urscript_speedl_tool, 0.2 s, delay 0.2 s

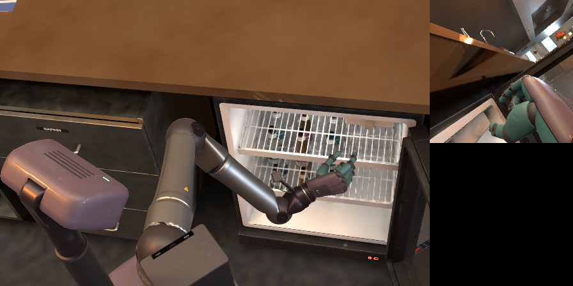R 159 1505 1069, 56 -2 83, 72 -48 -50, 24, tips 14 19 125, 15 74 126, 6 44 74, -10 40 66, -22 39 60. Camera 2336, -11 79 60, 99 13 0

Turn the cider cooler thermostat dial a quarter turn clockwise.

speedl(in_tool([-0.079, 0.032, 0.102, 0.44, 0.30, -0.33]), a=5)
rq_move(190)
set_thumb([0.000, 0.000, 0.000])
set_index([0.000, 0.000, 0.000])
set_middle([0.000, 0.000, 0.000])
set_ring([0.000, 0.000, 0.000])
set_little([0.000, 0.000, 0.000])
